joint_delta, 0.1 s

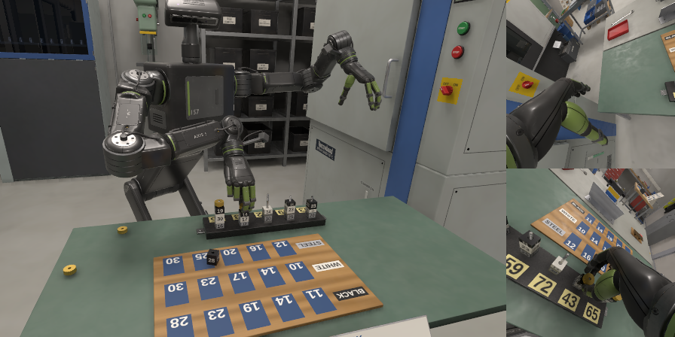R joints 63 34 -80 122 32 -108 104, 433 -121 82, 1 1 -100, 90 -44 1, 22, tips 13 26 125, 24 63 125, 6 64 125, -11 42 57, -22 42 52. L joints 93 64 -62 103 76 -90 35, 502 330 335, 0 0 -100, -100 0 0, 96, tips 15 12 123, 21 -106 124, 4 -106 125, -13 -107 122, -28 -104 102. Torso joints 351. Base. Camera 994 -674 480, -65 68 -34, 71 70 3

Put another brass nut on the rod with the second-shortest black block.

R499494500495502490504512t501494500i500508500m500508500r500500502l500500501 L500501500501500500501500 B500500500
